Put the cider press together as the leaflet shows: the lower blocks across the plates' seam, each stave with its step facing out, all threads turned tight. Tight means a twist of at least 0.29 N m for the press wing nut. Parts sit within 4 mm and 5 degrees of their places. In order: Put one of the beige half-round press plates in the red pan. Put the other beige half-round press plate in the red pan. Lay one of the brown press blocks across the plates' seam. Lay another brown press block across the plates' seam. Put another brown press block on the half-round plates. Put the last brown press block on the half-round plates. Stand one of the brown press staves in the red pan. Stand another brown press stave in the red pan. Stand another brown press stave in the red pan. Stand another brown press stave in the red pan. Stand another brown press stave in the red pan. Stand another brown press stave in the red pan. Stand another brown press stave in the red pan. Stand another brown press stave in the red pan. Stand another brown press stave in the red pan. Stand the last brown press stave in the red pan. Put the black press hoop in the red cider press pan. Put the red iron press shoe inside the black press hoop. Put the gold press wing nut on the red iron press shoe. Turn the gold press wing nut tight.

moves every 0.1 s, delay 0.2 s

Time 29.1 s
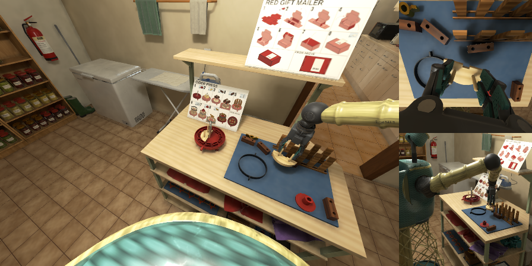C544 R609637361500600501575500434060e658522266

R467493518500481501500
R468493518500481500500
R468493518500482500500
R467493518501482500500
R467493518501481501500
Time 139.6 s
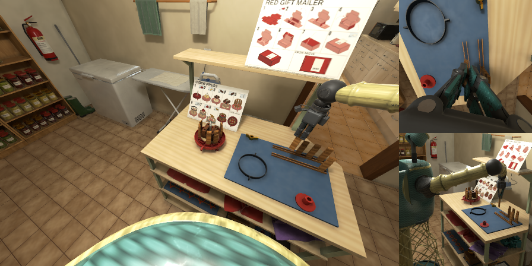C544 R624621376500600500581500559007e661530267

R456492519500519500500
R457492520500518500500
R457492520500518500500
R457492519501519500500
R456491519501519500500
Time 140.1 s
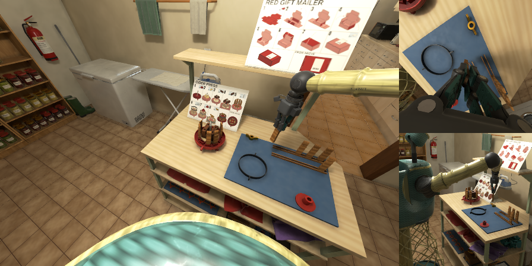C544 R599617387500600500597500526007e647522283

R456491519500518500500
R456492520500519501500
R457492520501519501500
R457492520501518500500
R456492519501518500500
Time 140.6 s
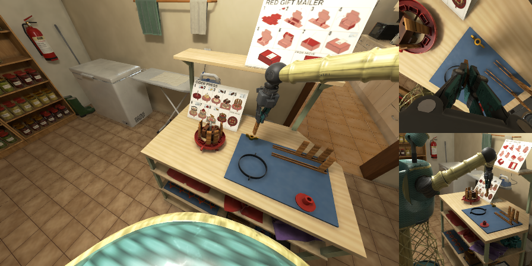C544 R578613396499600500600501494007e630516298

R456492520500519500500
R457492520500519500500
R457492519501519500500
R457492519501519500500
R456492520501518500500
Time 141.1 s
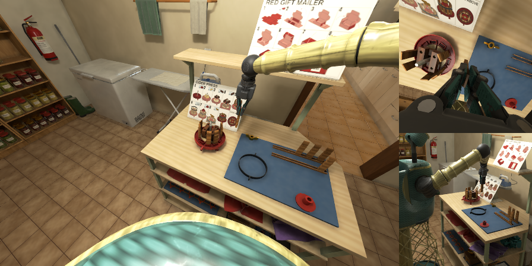C544 R551609409499600500589501455007e610512311

R456495520501518500500
R457499519501519500500e456500517
R458505519500519500500e455504517
R457511519501518500500
R461523517501516500500
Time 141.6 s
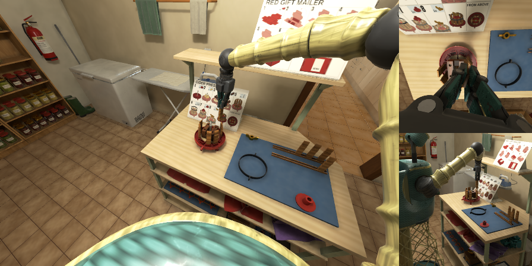C544 R527606419499600501568502426007e587511321

R468534514501514500500
R480542510501509500500
R489545505501504500500
R496537501501502501500
R500525499
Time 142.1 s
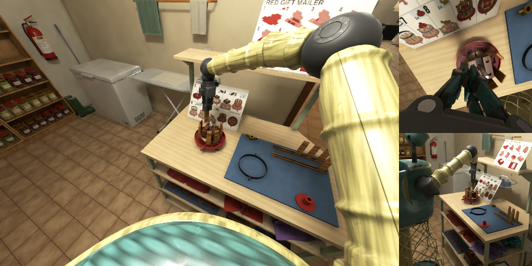C544 R508620428500600501544501410007e567521331

R500512499
hold
hold
hold
hold
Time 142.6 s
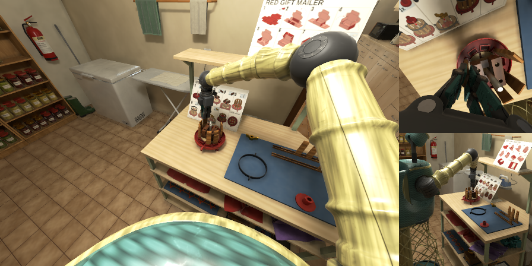C544 R507632429499600502543503410007e566527334

hold
R502499500
hold
hold
hold
R499500500
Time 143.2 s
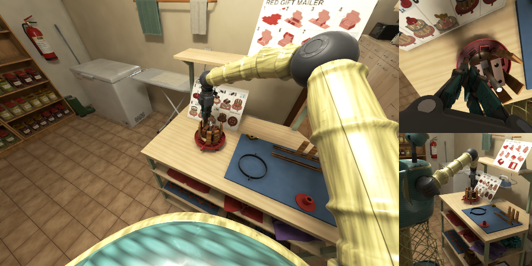C544 R508632429499600502543503410007e567527334

hold
R500501499
R500503498
R499505498
R499506499
R500505500
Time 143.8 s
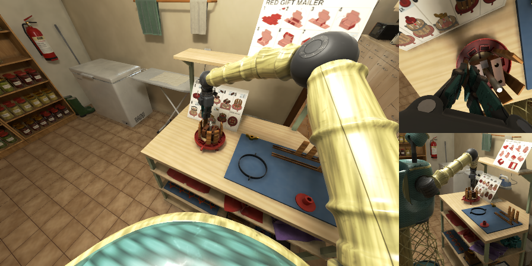C544 R507632428499600502543503410007e567527334

R500505500
R500505499
R500506499
R500506500
R500505500
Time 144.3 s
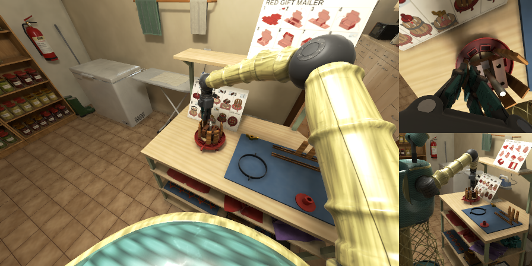C544 R507636428499600502543503410007e566529334

R500505500
R499505500
R499503500
hold
hold
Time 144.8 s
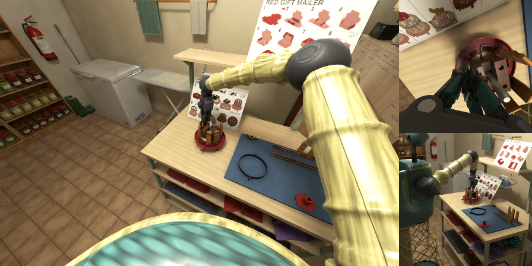C544 R507639428499600502543502410007e566531335

R500500500
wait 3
R500500500500500500510
R500500500500500500508
hold
hold
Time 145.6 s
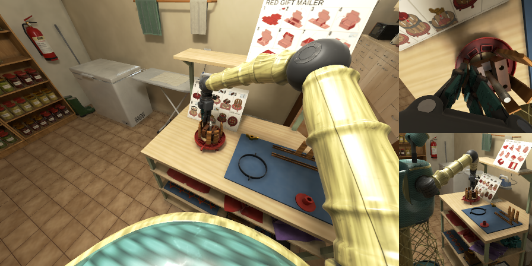C544 R507639428499600502543502410011e566531335

R500498500
R500489500
R501479499
R507473496500501500500
R515472492500502500511
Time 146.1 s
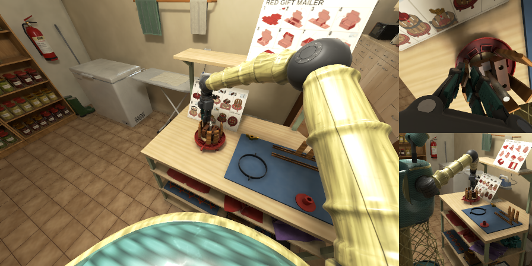C544 R507638428499600502543502410016e567530335

R528476488500504500500
R539483482499506500500
R546489479499508500500
R549494478499508500500
R549499478499508500500e532482480
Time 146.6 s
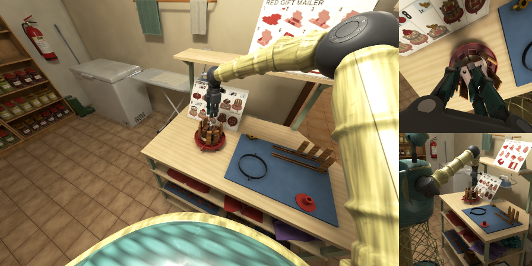C544 R517625424499600503539503408027e577518328

R548501478499508500500
R548502477499508499500
R548501478500508499500
R548501478500508500500
R548501478499508500500
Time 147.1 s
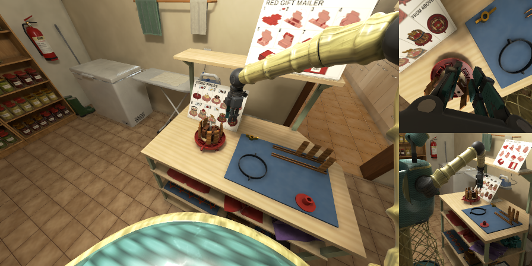C544 R546624410499600502522502403027e595509316

R548502478499507500500
R548502479499507500500
R548502478499508499500
R548502478499508499500
R548501478500508500500e523494475
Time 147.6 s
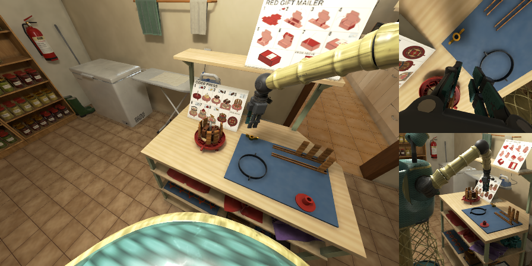C544 R573625398499600502508502400027e613504303

R548502477500508500500
R548501478499508499500
R548502478499508499500
R547502479500508500500
R548501478500508500500
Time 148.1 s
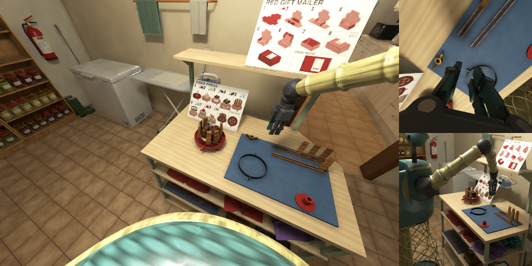C544 R600626386500600501492501400027e626501289

R548502477499508499500
R547502478499507499500
R547502479499507500500
R548502478499508500500
R548502478500508500500
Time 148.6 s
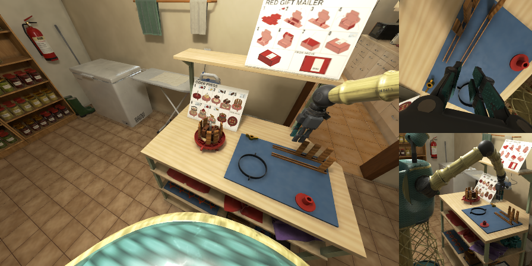C544 R624627375500600501479501402027e639502275

R547503478500508499500
R547505478499508499500
R546508479499508499500
R541512482500507500500
R534516485500505500500
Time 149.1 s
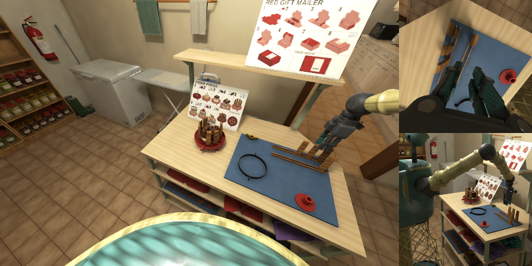C544 R654629362499600501463500407027e650506261

R521518490500503499500
R507517496
R500509500
hold
hold
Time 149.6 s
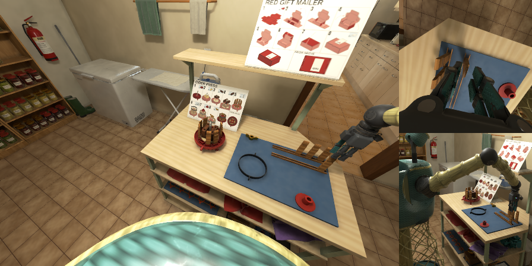C544 R669637355499600501455500411027e656512256

hold
hold
hold
R498499500
R497499500
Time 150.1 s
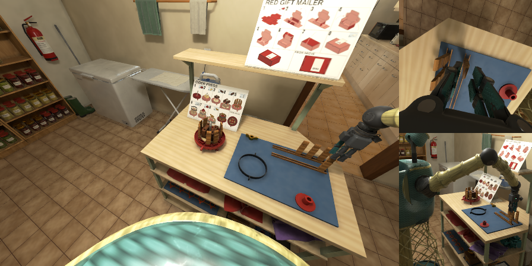C544 R669638355500600501455501411027e656512257

hold
hold
hold
R499509500
R499518500
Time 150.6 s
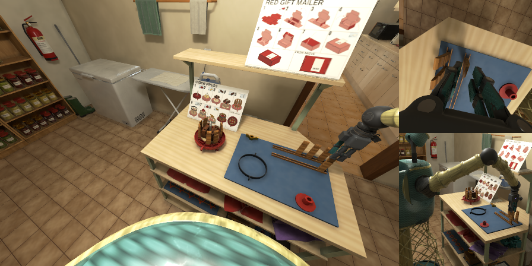C544 R668638355500600501455501411027e656512257

R499521500
R500518500
R499509499
R499502499
R499499500500500500500
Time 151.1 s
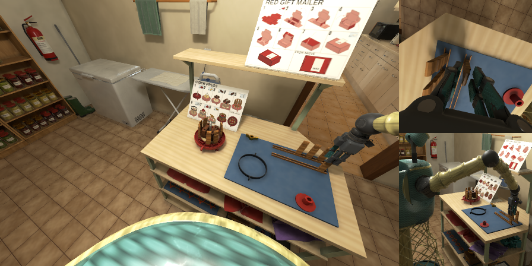C544 R668647355500600500455500411027e656516260

R499499500500500500474
hold
hold
hold
hold
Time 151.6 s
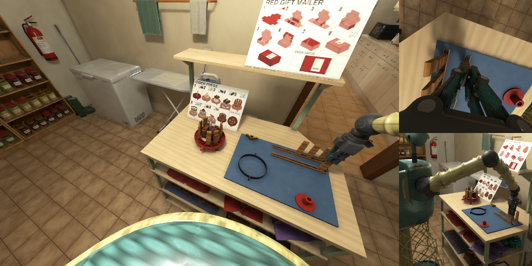C544 R668647355500600501455500411007e657516260

hold
R499488501e497493499
R498476501500499500500e495487494
R490466504499495500500
R482462508499490500500
R474468513499486500500
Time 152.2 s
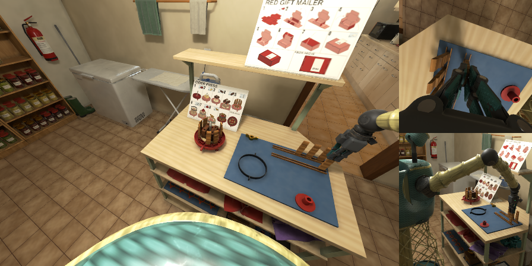C544 R668640355500600501457500410007e655513259

R468476516500483500500
R466483517500481500500
R467486517500481501500
R467489517500481501500
R466491516500481500500
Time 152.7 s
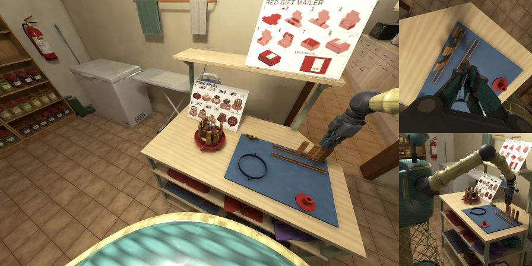C544 R652626363500600500486500401007e651507260

R466493516500481500500
R466494517500482501500
R467494517500482501500
R467495516500481500500
R467495516500481500500
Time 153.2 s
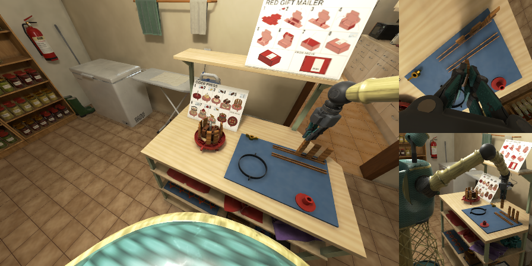C544 R635622371500600500518500402007e647506267

R466494516500481500500
R467494516500482501500
R466494516500481501500
R467494516500481500500
R467495517501482500500
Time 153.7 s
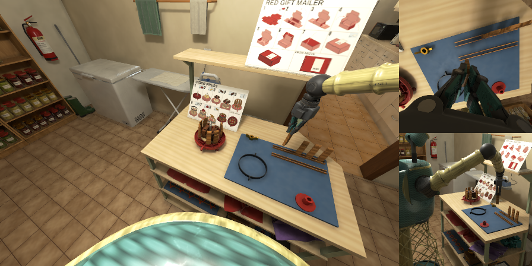C544 R617619380501600499552499415007e642507277

R467495517501482501500
R467494516500481501500
R467495516500481500500
R467495517500482500500
R466494517500481500500
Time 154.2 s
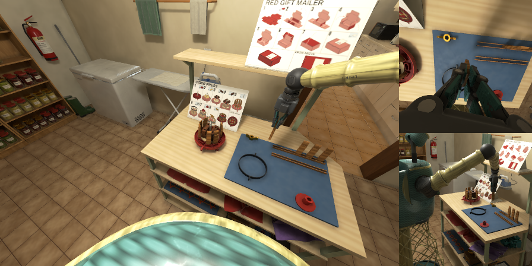C544 R597616390501600499581499442007e635509287

R466494516500481500500
R466494516501481500500
R467495516501482501500
R467495516500482501500
R467494516500481500500
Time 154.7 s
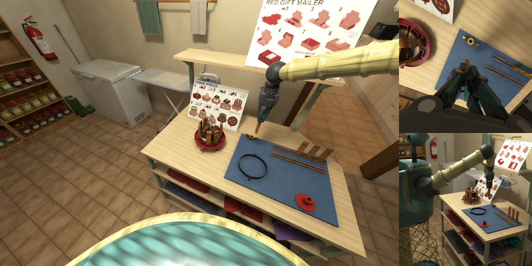C544 R578613399501600500597499475007e627511298

R467495516500481500500
R467494516500482500500e480504518
R466495516501482500500e479505518
R467495517501481500500e480507517
R467495517500481501500e480508517
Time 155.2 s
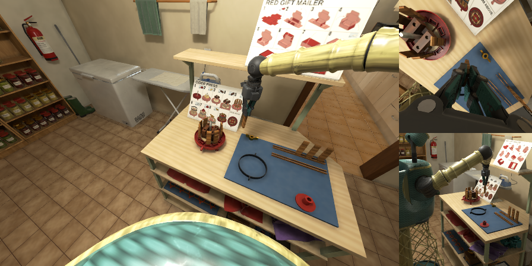C544 R560610408501600500599499510007e617515308

R467494516500481501500e479507517
R467495516500482500500e479509517
R466495516501482500500
R466500516501481500500
R468507516500482500500
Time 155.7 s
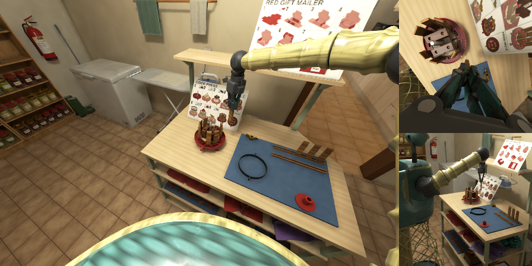C544 R542607418501600501589499545007e605519318

R474520513500485500500
R480533509501489501500
R489543505501494501500
R497545501
R500537499
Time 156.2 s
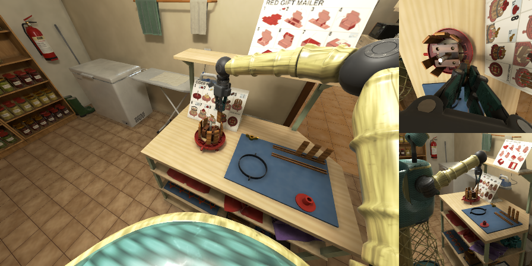C544 R527618425500600501573499568007e594529328

R500525499
R499511499
hold
R500500500500499500500
hold
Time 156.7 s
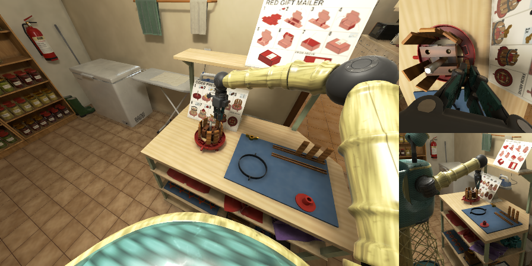C544 R527632425500600502573499568007e594538331

hold
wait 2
R500499499
hold
R501500499
hold
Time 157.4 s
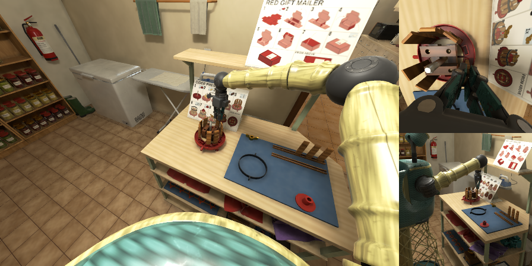C544 R527632425500600502572499569007e594538331

hold
hold
R499501500
R499503500
R499505500
R500505500
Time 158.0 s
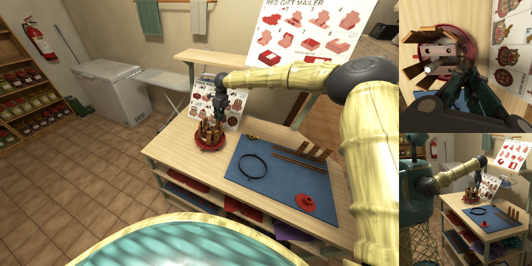C544 R527633424500600502572499569007e594538331

R500505500
R500505499
R499505499
R500505500
R500505500
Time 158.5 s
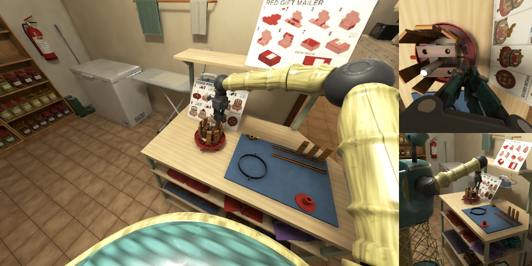C544 R527635424500600502572499569007e594539332

R500505500
R500505500
R499505499
hold
hold
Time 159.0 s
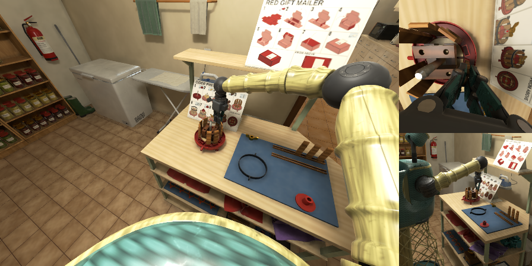C544 R527639425500600502572499569007e594541332

hold
R500501500500500500510
R500501500500500500508
hold
hold
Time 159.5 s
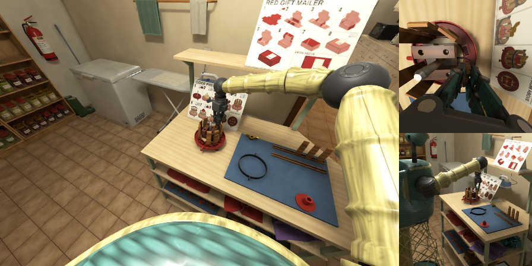C544 R527639424500600502572499569014e594541332

R500493500
R500482500e498488497
R504476499
R510476496
R523481492500498500511
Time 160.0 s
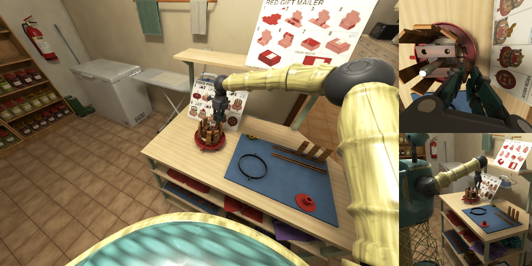C544 R527636424500600502573499569016e594539331

R538486488499497500500
R547491485499497500500
R550495483500496500500
R550498483500496500500
R550499483499496500500
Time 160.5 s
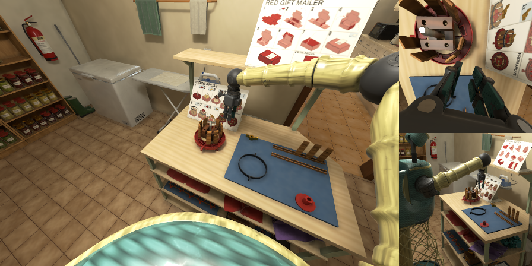C544 R545626418500600502569499572027e606533324

R550500483499496500500
R550501483499496500500
R550502483499496500500
R549502483499496500500
R550501483500496500500
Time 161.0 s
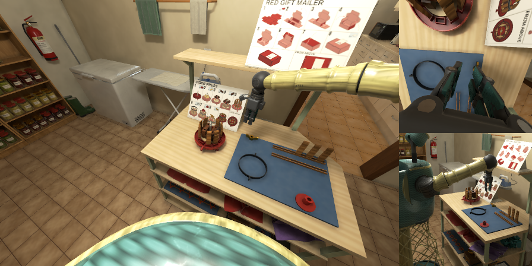C544 R573626409500600502563499577027e628532310

R550500483500496500500
R550500483499496500500
R550501483499496500500
R550502484500496499500
R550501483500496499500
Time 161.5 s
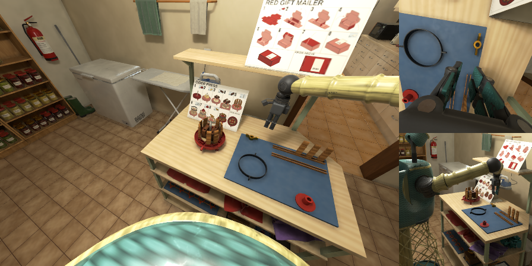C544 R601627400499600501557500582027e644534295

R549501483499496500500
R550502483499496500500
R549504484499496500500
R549506484500496500500
R546510484500497500500
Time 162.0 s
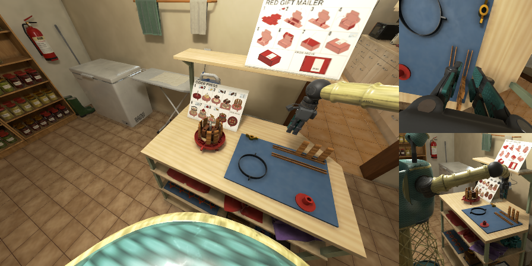C544 R627628391499600501551500586027e657538279

R540513486500497499500
R528516490
R513518496500499500500
R504514499
hold
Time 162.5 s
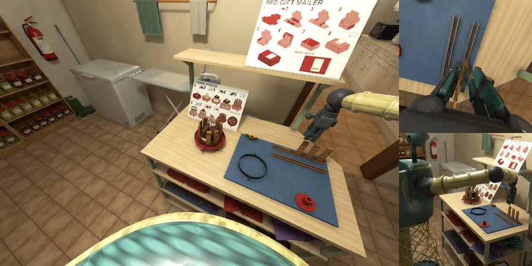C544 R650634384499600501546500589027e665544269

R499500499500500499500
hold
hold
hold
hold
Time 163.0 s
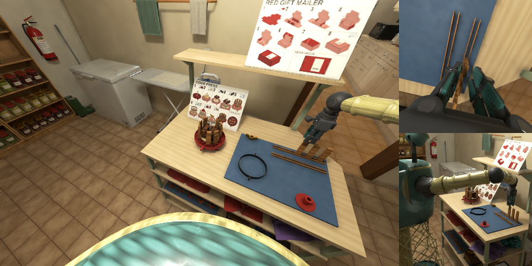C544 R651638383500600501546500589027e665545269

R498499501
hold
R499500501
hold
hold
R500508499
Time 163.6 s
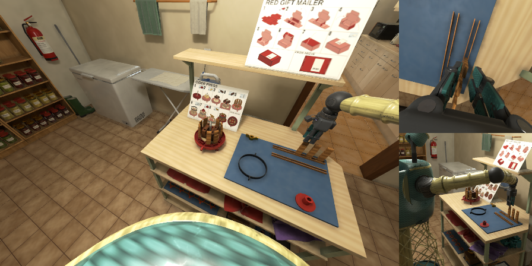C544 R651638384500600501546500589027e665545269

R499517499
R499520499
R500517500
R499510500
R499502500
